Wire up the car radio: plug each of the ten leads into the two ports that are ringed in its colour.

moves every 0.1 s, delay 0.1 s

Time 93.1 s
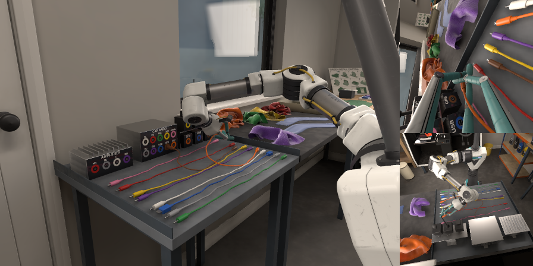C515 R531581531549553569460584464028t500507696i471484684m522497691e582518478

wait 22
R501497500496500505500m495498502
R501496501491499510500t500497500i521511511m489501504
R502495503488498514500t500482503i537520514m473510507
R501496503487497515500t500469503i548527514m461517507
R501497503487497515500t500472502i544524510m464515505
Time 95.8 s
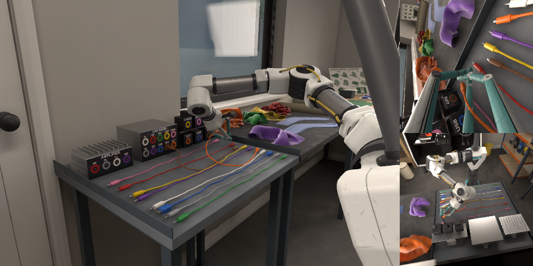C515 R531581532542565564451575456005t500494698i488494691m505506697e587518479

R501497504486497515500m479506501
R502496504486497515500m490501500
R502497503487497514500i505504501
R501498502491498510500
Ri503503501
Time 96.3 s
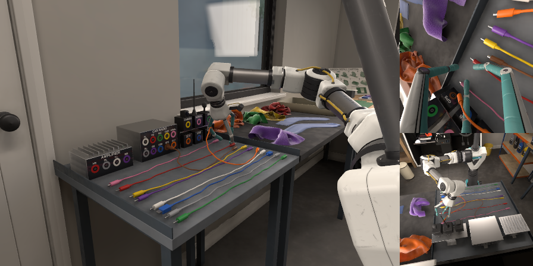C515 R530582533522584549439551439043t500471700i524513699m475515699e603521484

Ri503504501
R500499498
Ri503504501
hold
Ri504503501
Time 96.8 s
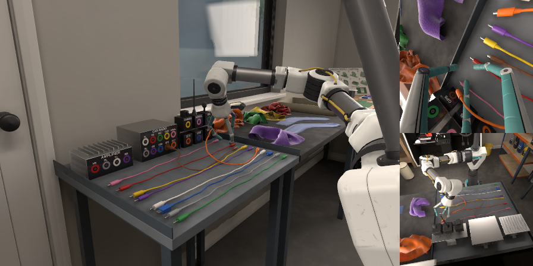C515 R530582533520585548438550439044t500471700i524514699m475515699e603521484

hold
Ri504504501
hold
Ri504504501
hold
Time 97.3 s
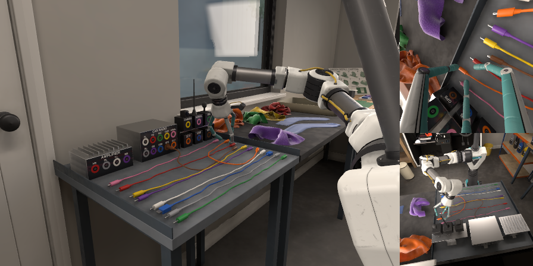C515 R530582533520585548438550439044t500471700i524514699m475515699e603521484

hold
Ri504504501
hold
hold
hold
